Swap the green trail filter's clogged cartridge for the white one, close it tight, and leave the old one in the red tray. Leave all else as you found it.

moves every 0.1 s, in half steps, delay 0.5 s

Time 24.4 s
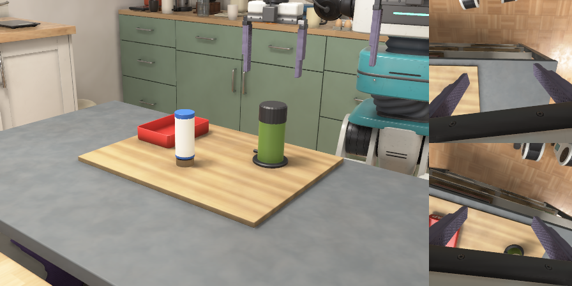C520 R536564555500600500589500454128e525476626 L601549504500600500589500454128e676493497

hold
B505500495
B517500483
B533499467
R496504498 L495504496 B546498454
B552497447
B552497446
B547498452
B536499464
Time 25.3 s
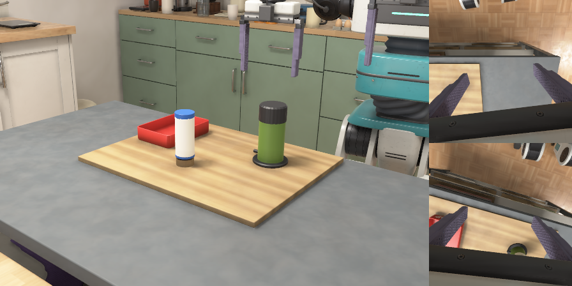C520 R531563555500600500586500449128e522476626 L593549501500600500586500449128e666493489

B520500479
hold
R504496501 L506496502
hold
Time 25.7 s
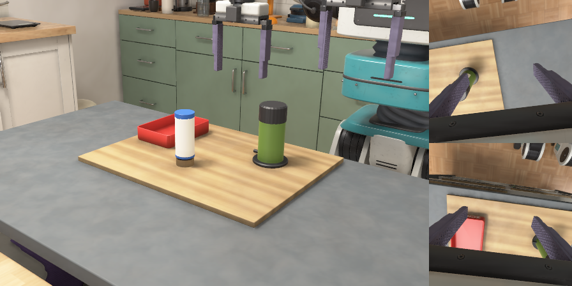C520 R511564554500600500577500436128e515476627 L564550491500600500577500436128e635493469

hold
hold
hold
hold
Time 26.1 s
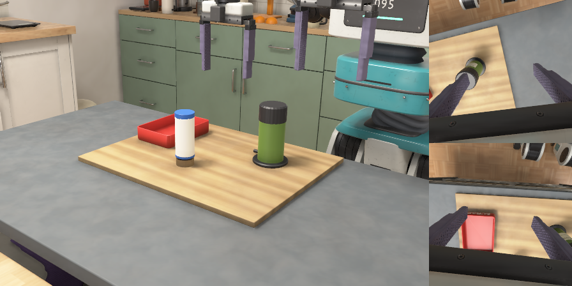C520 R507564555500600500574500433128e514476627 L558549490500600500575500433128e628493464

R497500500500502500500
R493496505497506500500
R486492509497514500500
R478490516497522500500
R470488519494528500500
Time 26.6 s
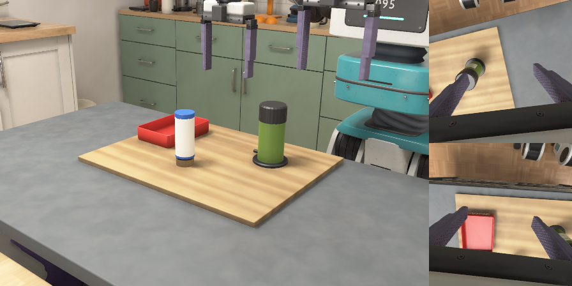C520 R508564555500600500575500433128e514476627 L558549490500600500575500433128e628493464

R466484523491534498500e510512543
R464484529490540496500e512516547
R462486531488544495500e510524552
R462488534488548492500
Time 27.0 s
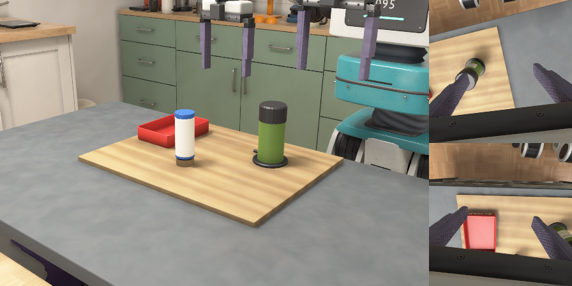C520 R505562557500600498567499426128e514477630 L558549490500600500575500433128e628493464

R467492535488552489500
R471498533488552487500
R475504529486552482500
R479510521486552480500e500562545
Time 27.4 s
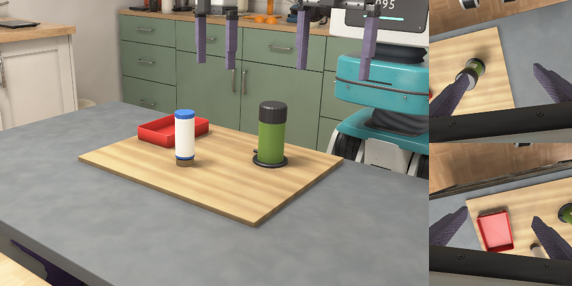C520 R498559562501600491546492412128e516481641 L558549490500600500575500433128e628493464

R488516514486550477500e497570537
R495520503487546473500e493570526
R501520493490542469500e488570514
R506522481492538469500e485570505
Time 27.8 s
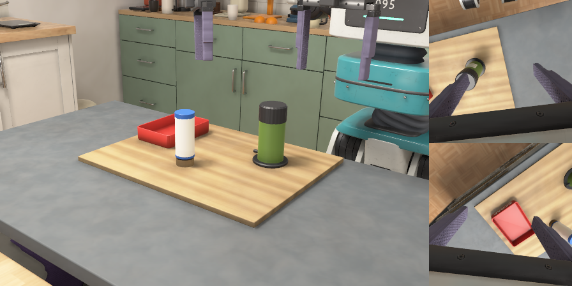C520 R491558569504598479507479402128e518491653 L558549490500600500575500433128e628493464

R511524472494532471500e480566493
R516520464495528469500e475564486
R520518459498524469500
R522514453500518473500
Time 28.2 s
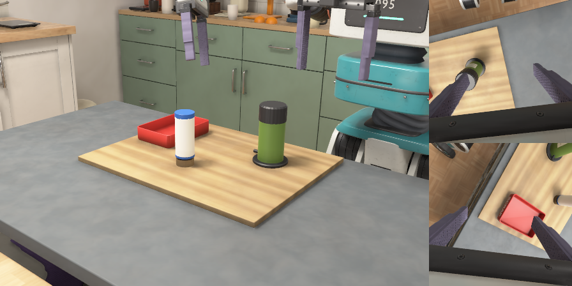C520 R488562571513593465466471410128e517507660 L558549490500600500575500433128e628493464

R524510452504516477500e474542463 Le500500500
R524506452506514478500e475530465
R524502455506510481500e475520459
R523502459508506485500e478514462
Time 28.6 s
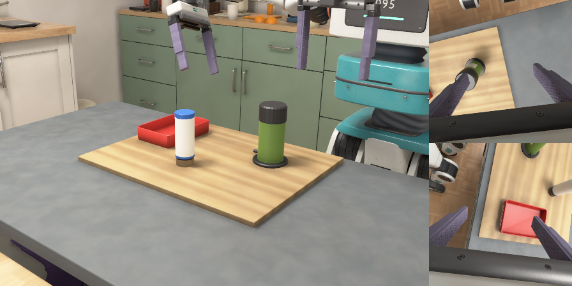C520 R491566564525586456440479423128e512521656 L558549490500600500575500433128e628493464

R519498463506506490500
R516498469505506491500
R515498476505504494500e489504477
R512498481504502495500e492500482
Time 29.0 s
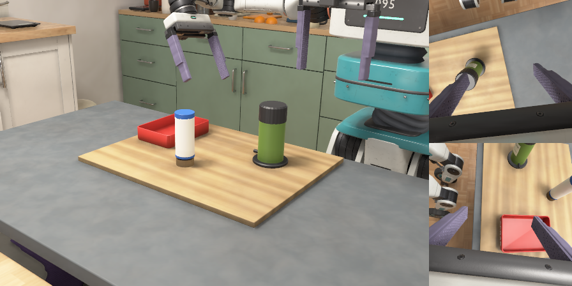C520 R496569554536582455428493430128e506529648 L558549490500600500575500433128e628493464

R506498487503502497500e493498486
R502500494
hold
R500498500500500500500
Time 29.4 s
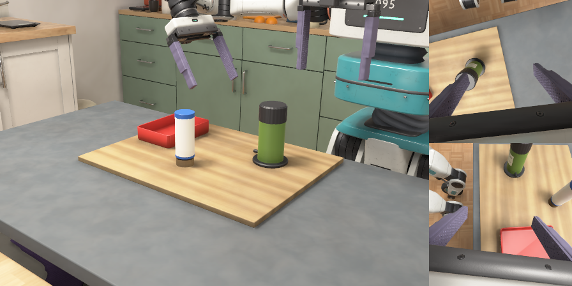C520 R501568546541581458425503434128e503530641 L558549490500600500575500433128e628493464

R500500500
hold
R500498500500504500500 L503502500501498498500
R498486499503516503500 L508510499505488497500
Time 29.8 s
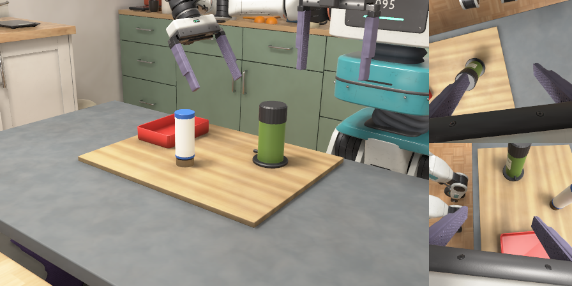C520 R502568544542581459425506434128e502530639 L558549490500600500575500433128e628493464

R494472498508534507500 L518518500512476492500
R491456495512560511500 L531530501520462486500
R492448491518578510500 L537540500527450484500
R500456482517584507500 L538542502532446485500
R508472473517586505500 L536542502533446489500
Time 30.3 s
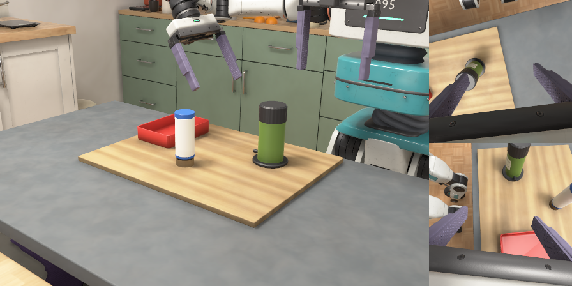C520 R502568544540581458423506437128e502530640 L559550490501600501576500435128e629493464

R518486465518586500500 L526540504535448493500e560542468
R526496459518586497500 L517538505535448496500
R531502453518588495500e471480366 L505538507534446501500
R538504451517590493500e489448368 L494538510536444505500
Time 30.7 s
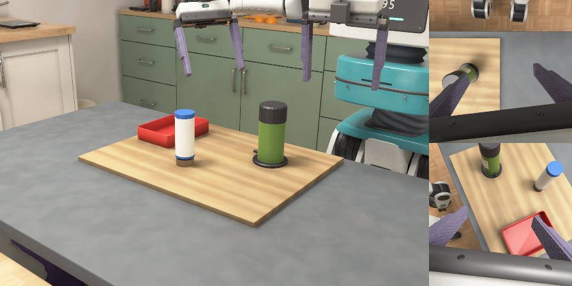C520 R500558542513588455402504480128e502526641 L566557490508598519592500462128e634501458

R542504449514594491500e505416379 L482536511537442509500
R545502449512594489500e519406394 L472532510536442513500
R545504449508594485500e531412404 L460530510534442516500
R545504449505594483500e535440411 L450530512531442519500
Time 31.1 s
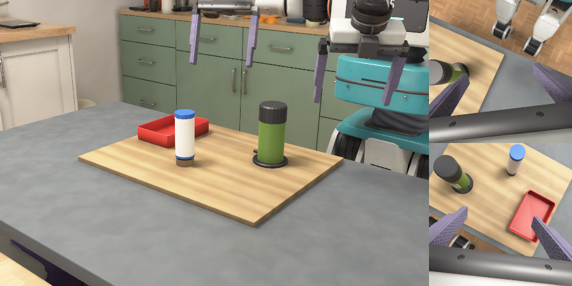C520 R505555534486594468411502545128e495523617 L571566491499589546600500503128e648511452

R546504445502594483500e533470420 L443528511529442525500
R550504443498594485500 L440528508526440528500
R547502443495588485500 L441526507523444528500
R543504448491582486500 L445524505517448529500
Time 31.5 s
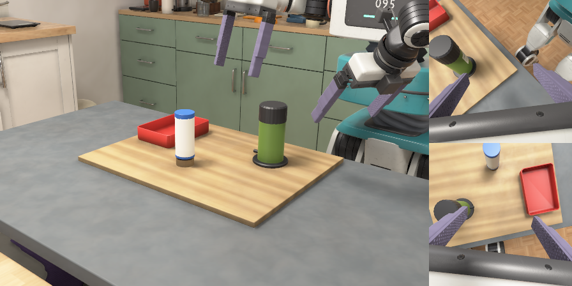C520 R514556522479597492461499592128e499505592 L566574493468572561589500546128e664523450

R535504454491570489500 L452518503512456526500
R528502466491554492500 L466510505508468521500
R515502476494534495500 L479506500504478514500
R506500490497514497500 L490504499e480494498
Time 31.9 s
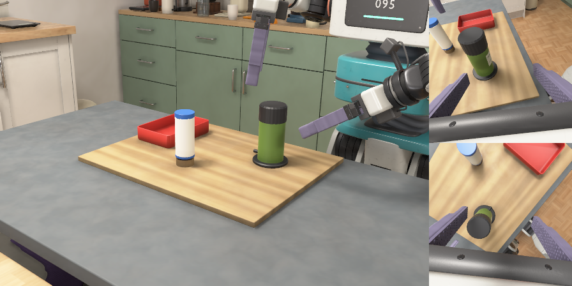C520 R524557510491599505532499595128e506500575 L553580495431550552560500580128e674533451

R503500497 Le499510502
Le502506501
Le497498500
hold
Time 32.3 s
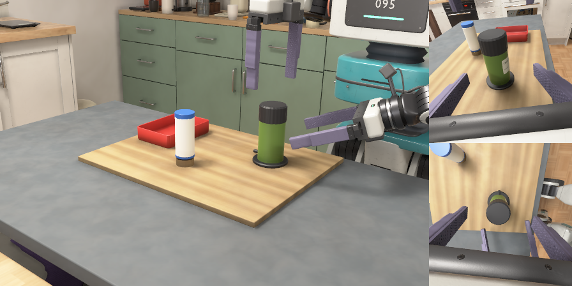C520 R531557501500600501572500569128e508501570 L545584496411533532533499594128e667529450

hold
R500510500500500500460 L490502502502500501460
R500522500500502500460 L476506506502500501460
R497540500500504500460 L461512511500500500460
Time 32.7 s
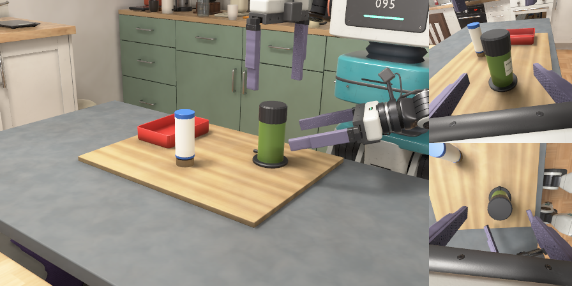C520 R532557500500600500575500567128e508501570 L544584496410531529531500595128e667530450

R497552500 L450516517
R500560500500504500460 L443518519500500500475e427498505
R500556500 L444518518e428502509
R500544500500502500500 L457512513e447504509
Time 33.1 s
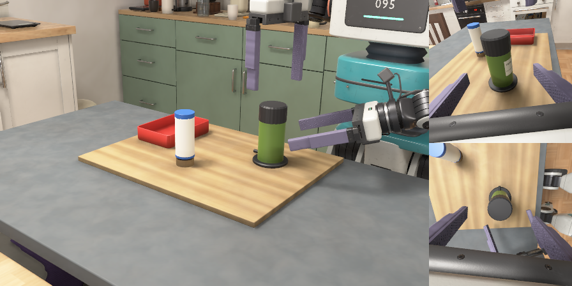C520 R532559500500600500575500567128e508502570 L542585496410531530531500595128e664531450

R498528499 L474510509e468502506
R500512500 L487504502e487500502
R500504500 Le493500502
hold
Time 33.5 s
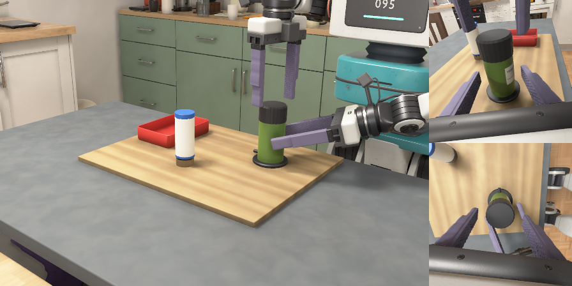C520 R532570500500600500577500564080e506507570 L531588500410531530531500595080e649531451

hold
hold
hold
L502500501
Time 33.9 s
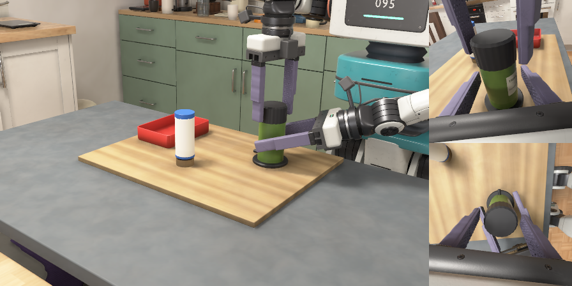C520 R531576500500600500577500564080e506509570 L526590502410531530531500595080e645532452

hold
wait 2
R500500500500500500460 L501500498500500500460
R500500500500500500460 L501500498500500500460
R500500500500500500460 L500500500500500500460
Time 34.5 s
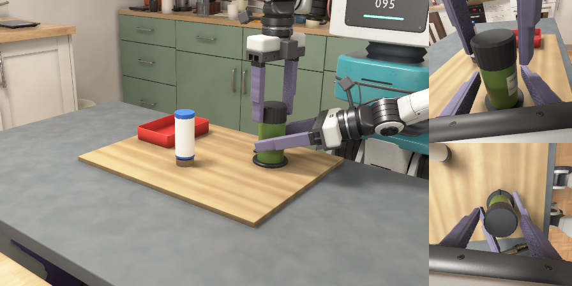C520 R531576500500600500577500564080e506509570 L526590502410531530531500595080e645532452

hold
hold
R500500500500500500460 L500500500500500500460
R500500500500500500490 L500500500500500500490
R500500500500500500490 L500500500500500500490
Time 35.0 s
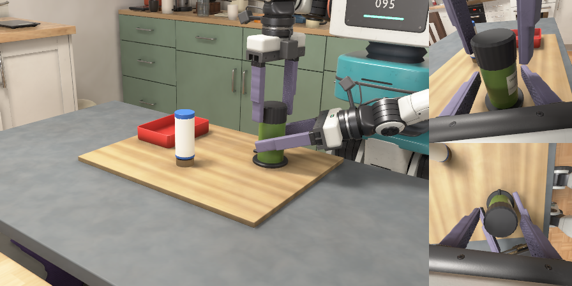C520 R531576500500600500577500564080e506509570 L526590502410531530531500595080e645532452

R500500500500482500490 L500500503500502500490
R500500500500446500500 L500500503500506500500
R500500500500414500500 L501498508500514500500
R500500500500396500500 L501498508500516500500
R501500498500390500500 L499498510500514500500
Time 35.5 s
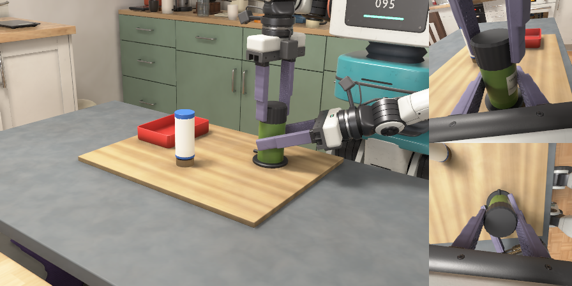C520 R531576500500600500577500564058e506509570 L526590502410531530531500595057e645532452

R501500498500392500500 L499498507500514500500
R501500498498392499500 L502500501497514500500e529592531
R501500498498390499500 L501500498497512500500
R500500497500390500500 L500500500499512502500
